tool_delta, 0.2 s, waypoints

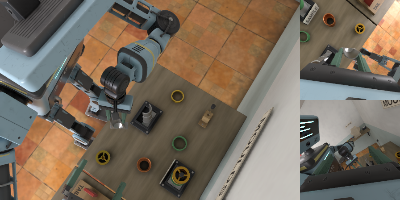R -131 827 69, 45 7 89, 79 44 -44, 110. L -134 1102 296, -7 94 -34, -98 -1 19, 42. Camera 1268, -1 95 32, 100 1 0

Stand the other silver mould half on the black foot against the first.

R500500500 L486499492506499482490
